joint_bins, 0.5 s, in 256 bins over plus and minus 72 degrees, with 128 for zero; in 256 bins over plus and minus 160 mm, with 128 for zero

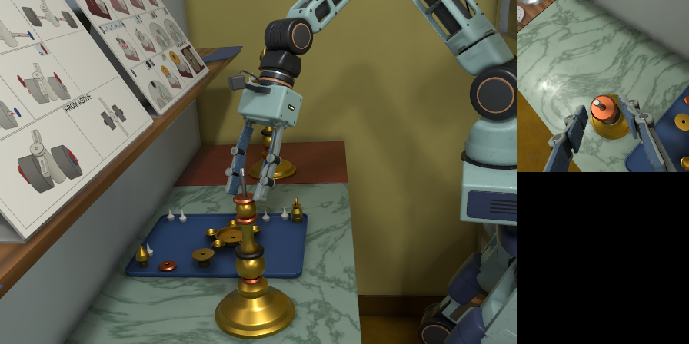R joints 21 36 69 109 -32 32 -11, 460 363 264, 17 48 -86, 94 -34 0, 54. Torso joints 365. Base. Camera 111 1185 630, 34 -87 -36, -94 -34 -7

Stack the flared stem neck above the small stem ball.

143 129 125 137 125 119 128 105 128 128 128 128
